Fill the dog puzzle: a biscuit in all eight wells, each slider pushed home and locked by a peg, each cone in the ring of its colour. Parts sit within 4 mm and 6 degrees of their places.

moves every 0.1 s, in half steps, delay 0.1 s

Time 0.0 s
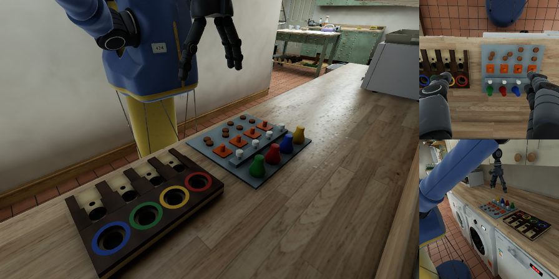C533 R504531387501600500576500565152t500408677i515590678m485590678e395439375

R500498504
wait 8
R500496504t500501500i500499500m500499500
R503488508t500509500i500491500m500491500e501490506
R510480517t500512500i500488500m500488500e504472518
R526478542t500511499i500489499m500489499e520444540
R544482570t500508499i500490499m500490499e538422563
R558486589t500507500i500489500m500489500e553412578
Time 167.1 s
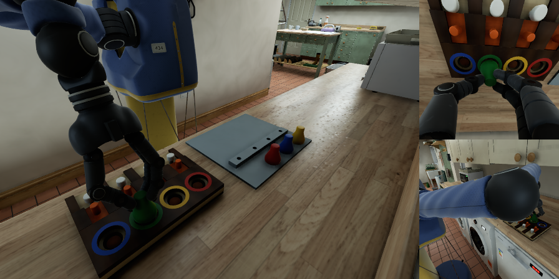C533 R468573314527594479571495570015t500480676i515518678m485518678e342482367

R501504506
R500506504
R500508504
R500508504
R500506504
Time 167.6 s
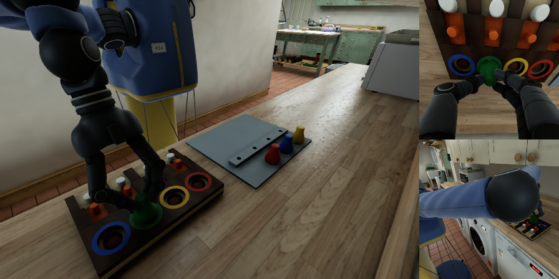C533 R468575315527594479571495570015t500480676i515518678m485518678e342483367

R500502502
hold
R500498504
hold
hold
hold
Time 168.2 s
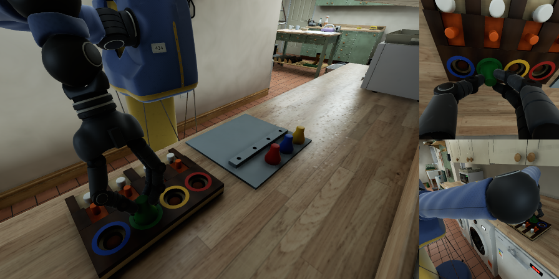C533 R468577315527594479571495570015t500480676i515518678m485518678e342484366

Rt500505499i500496499m500496499
R500498502t500501500i500499500m500499500
Rt500499500i500501500m500501500
Rt500497500i500503500m500503500
Rt500496500i500504500m500504500
R500496504t500493500i500508500m500507500
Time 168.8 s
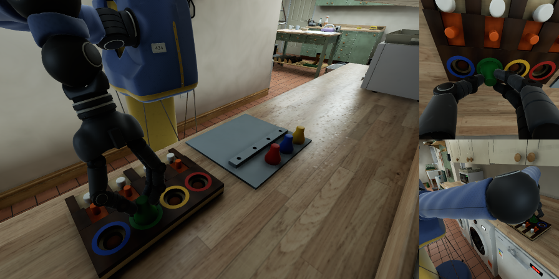C533 R468577315527594479571495570019t500478677i515519678m485520678e342484366

R502482504t500495500
R502468504
R507462507
R515466513
R541472529e534478493
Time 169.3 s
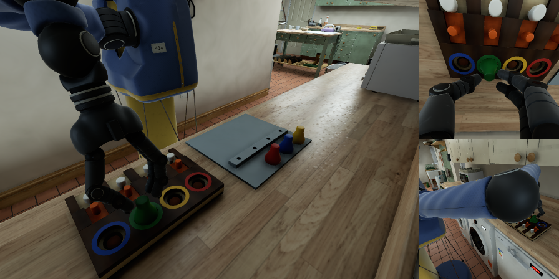C533 R469573315528594479571495570032t500472677i515527678m485527678e342482367

R568480546e555470487
R588488561e571470484
R596494564e579478481
R596494566e583480483
R596494566500500500500e587478484
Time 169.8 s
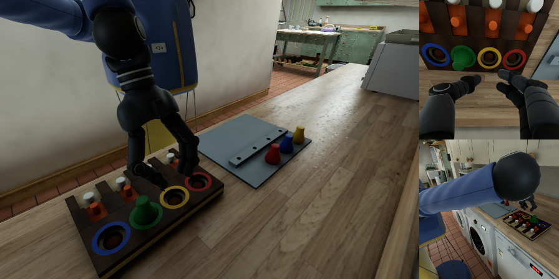C533 R486569326527594479571495570033t500472677i515527678m485527678e357475364

R594496566e591478488
R596498566e591482490
R594496566e590488492
R596496566e596486496
R596496566e598488499
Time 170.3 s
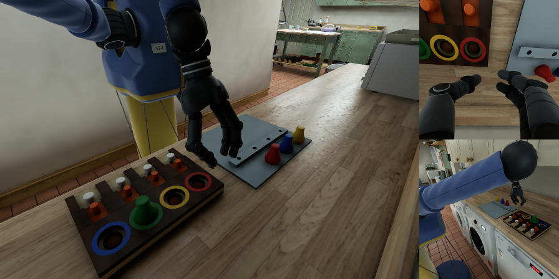C533 R511569343527594479571495570033t500472677i515527678m485527678e382468361

R598496564e599488503
R594498564e599492505
R594500566e601492509
R588506561
R579510555498500498500
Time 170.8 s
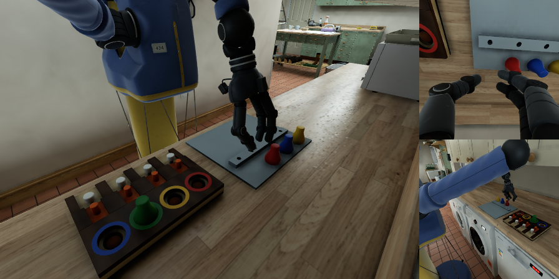C533 R537569359527594479571495570033t500472677i515527678m485527678e409463363

R558520541
R536528527
R517524515
R505516506
hold
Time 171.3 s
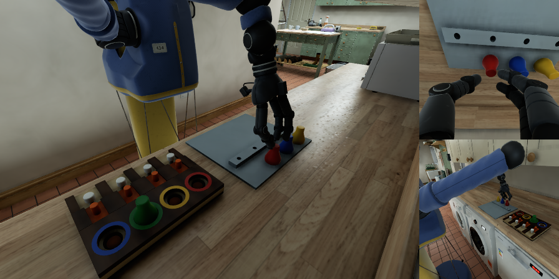C533 R550575368527594478571495570033t500472677i515527678m485527678e424466364

R498500502500500500500
hold
hold
hold
R500508504t500505500i500495500m500494500
R501518506e506510497
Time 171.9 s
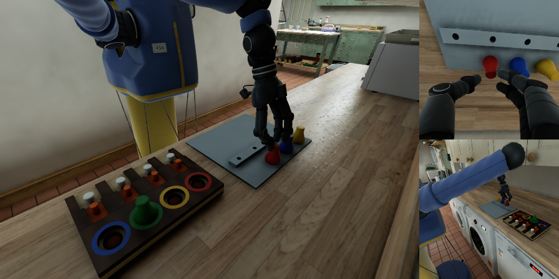C533 R550576368527594479571495570032t500472677i515527678m485527678e425467364

R501524506t500505500i500495500m500494500
R500518504t500505500i500495500m500494500
R500512502t500505500i500495500m500494500
R500504502t500505500i500495500m500494500
Rt500502499i500498499m500498499
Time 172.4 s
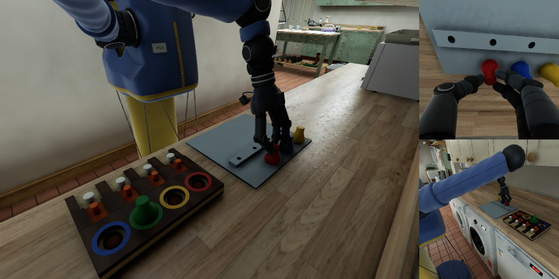C533 R550582369527594479571495570018t500479677i515520678m485519679e426469363

Rt500505498i500496498m500496498
Rt500509496i500493497m500493497
R500496502
R498482502t500510496i500492497m500492497
R492464499t500509497i500492498
R469448489
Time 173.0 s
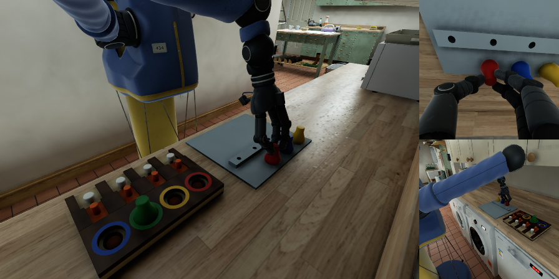C533 R550581369527594479571495570015t500481676i515519678m485518678e425469363

R441442473e429478496
R416454459e405486490
R403474452e394502487
R397490449e388514486
R395496449e387520490
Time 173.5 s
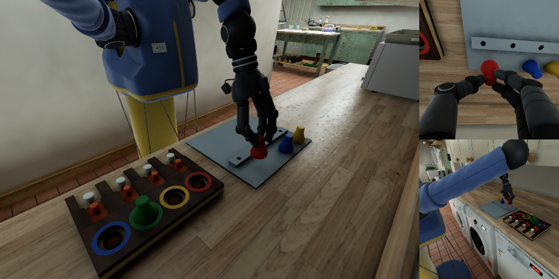C533 R534570360528594478571495570015t500480676i515519678m485517678e406464362

R397496449e389518496
R397498449e394522499
R403498452e398526501
R412504458e408530502
R427508464e428526504
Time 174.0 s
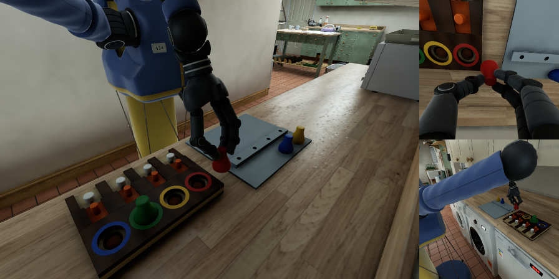C533 R507570346528594478571495570015t500480676i515519678m485517678e377469361

R446510475
R473510488
R490510497
hold
R500500502500500500500
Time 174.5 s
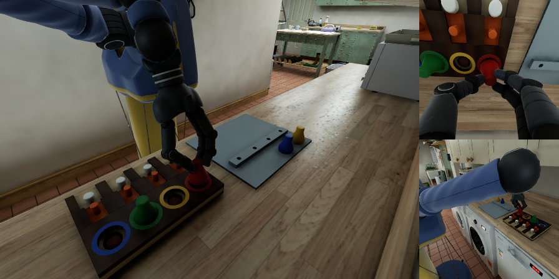C533 R495573340527594478571495570015t500480676i515519678m485517678e365474362

hold
hold
hold
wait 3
R502498504
R502502504
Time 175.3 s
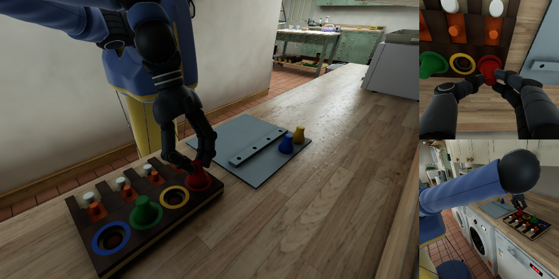C533 R495574339527594479571495570015t500480676i515519678m485517678e364474362

R500506504
R500508504
R500508502
R500508502
hold
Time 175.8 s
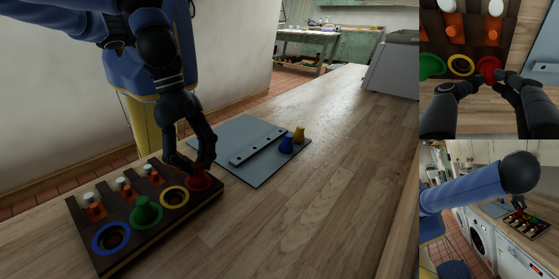C533 R495576339527594479571495570015t500480676i515519678m485517678e365475361

R500500504
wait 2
Rt500507497i500494498m500495498
R500498504t500503499i500498499m500498499
Rt500499500i500501500m500501500
R500498502t500498500i500502500m500502500
Rt500497500i500503500m500503500
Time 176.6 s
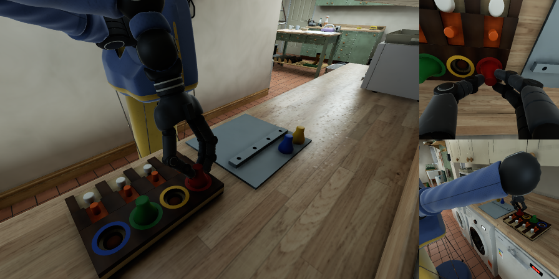C533 R495577339527594479571495570018t500479676i515520678m485518678e365476361

R500496502t500496500i500504500m500504500
R500484504t500493500i500507500m500508500
R500470504t500495500i500505500
R505462508e501482506
R513466511
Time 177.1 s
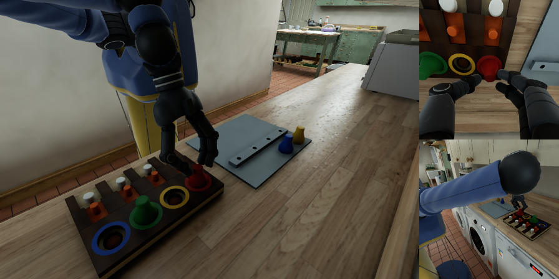C533 R495574339527594479571495570032t500472676i515527678m485526678e365475362

R540472527
R566480540
R587488553e588478492
R591494558e594478496
R596494562e598482497
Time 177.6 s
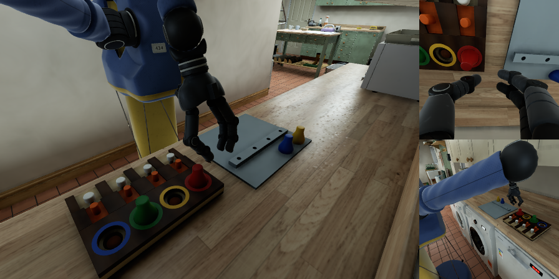C533 R510569348527594479571495570033t500472676i515527678m485527678e377469361

R594496562e602486501
R594496560e601488503
R596496562e603492507
R596496562e603494511
R596498562e602496515
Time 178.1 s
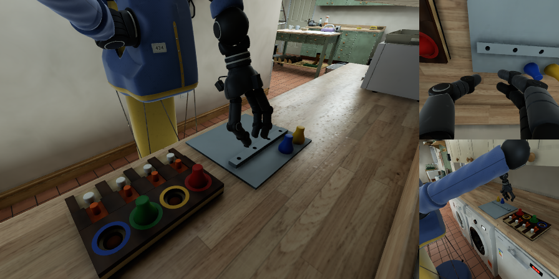C533 R535569364527594479571495570033t500472676i515527678m485527678e405463363

R596498560e602498517
R593500558e598502519
R585506555e592506520
R575516550e582512519
R553522535
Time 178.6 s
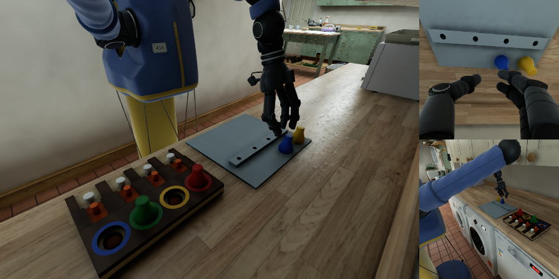C533 R558570378527594479571495570033t500472676i515527678m485527678e432461368

R534528523
R515524513
R505516506
hold
hold
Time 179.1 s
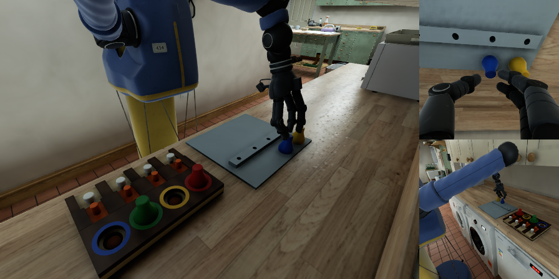C533 R565576382527594479571495570033t500472676i515527678m485527678e442465370

hold
R500498504
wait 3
R500508502t500504500i500495500m500495500
R498520502
R498524504t500504500i500495500m500495500
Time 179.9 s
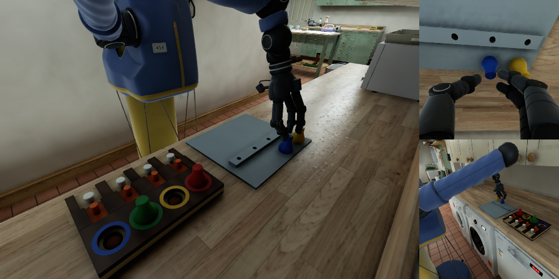C533 R565578382527594479571495570029t500474676i515525678m485526678e442465370

R500520504t500504500i500495500m500495500
R500512504t500504500i500495500m500495500
R500506504t500504500i500495500m500495500
Rt500504500i500495500m500494500
Rt500501499i500498499m500498499
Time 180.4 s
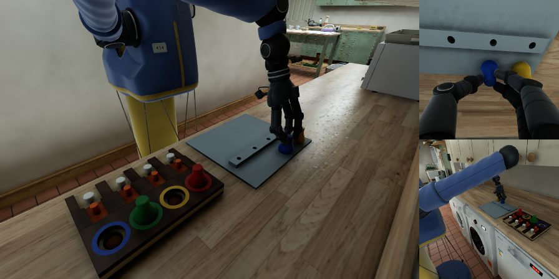C533 R565582383527594479571495570018t500479677i515519679m485519679e443468369

R500498502t500505498i500496498m500496498
R500496502t500509496i500494497m500494497
R500482502m500493497
R498462502t500509497i500493498e495480507
R488434499e479464508
R472412496e460456505
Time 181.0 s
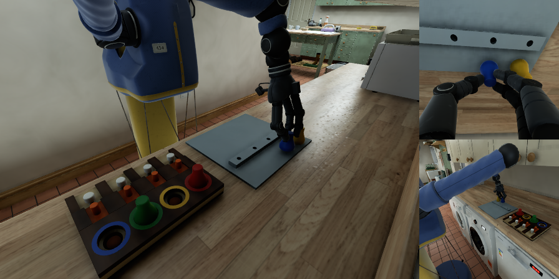C533 R565577382528594479571495570016t500480676i515518678m485518678e442466369

R447412487e438460497
R424428479
R407454470
R399476467e396498479
R395492467e394506481
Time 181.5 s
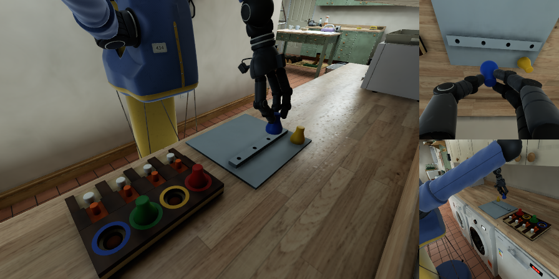C533 R547560376528594479571495570016t500480676i515518678m485518678e423457368

R395494467e394512483
R393498465e390520484
R396498463e390520488
R396498459e389526492
R398498457e389526498
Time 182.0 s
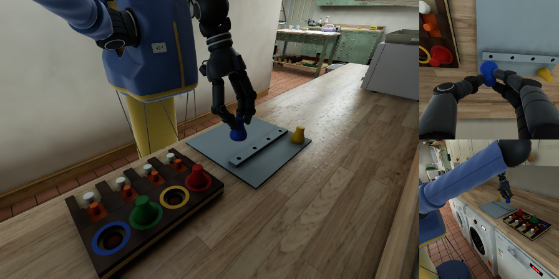C533 R519559366528594479571495570016t500480676i515518678m485518678e393459364

R401498448
R407496444
R408498438e400536507
R412498433e407534510
R417496427e415534512
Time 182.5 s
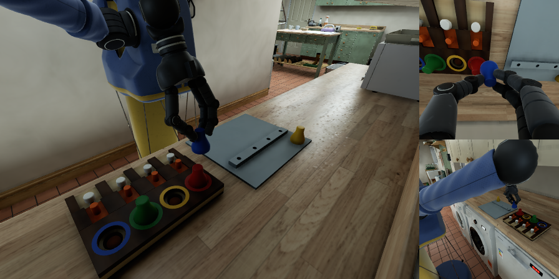C533 R494560351528594479571495570016t500480676i515518678m485518678e365467364

R423496424e425536511
R427498420e433534512
R430498416e441532511
R434496413e451530510
R438496411e459526510
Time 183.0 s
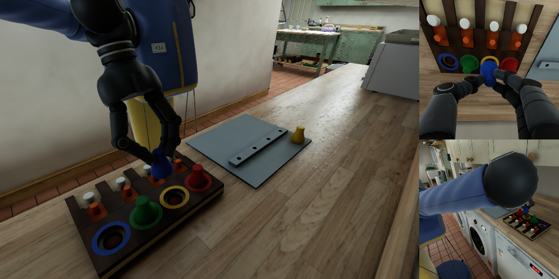C533 R474560329528594479571495570016t500480676i515518678m485518678e345475368

R438502411e464528507
R438510413e470528505
R443528425e478528502
R454540438e480528502
R473546462e486528499
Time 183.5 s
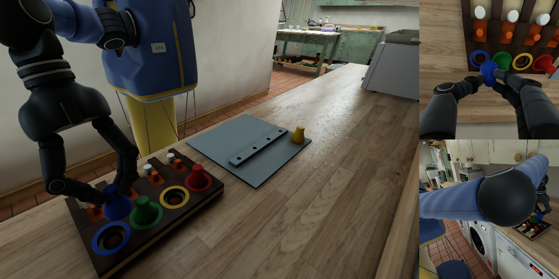C533 R458564306527594479571495570016t500480676i515518678m485518678e337481370

R486544483e494524497
R496532496
R500516500
R500504504500500500500
hold
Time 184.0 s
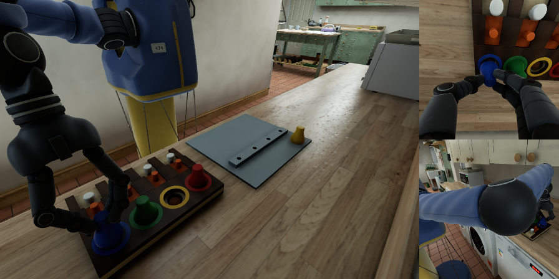C533 R455573302527594478571496570016t500480676i515518678m485518678e335486369

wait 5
R501498506
R501500508
R499502508
hold
R500500504
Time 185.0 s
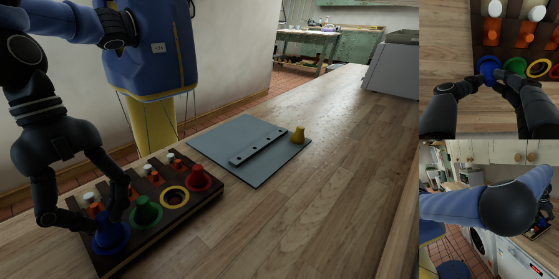C533 R455574303527594479571495570015t500480676i515518678m485518678e335486369

R500504502
R500508502
R500508502
R500506504
R500504504
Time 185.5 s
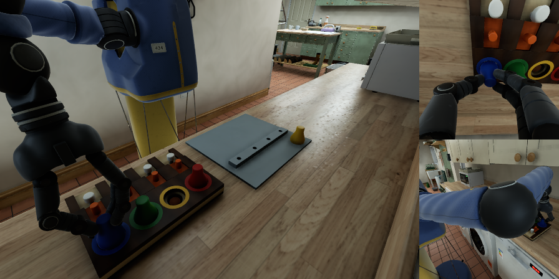C533 R455576302527594479571495570015t500480676i515518678m485518678e335487369

hold
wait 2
Rt500505498i500496498m500497499
R500498502t500501500i500499500m500499500
Rt500499500i500501500m500501500
Rt500497500i500503500m500503500
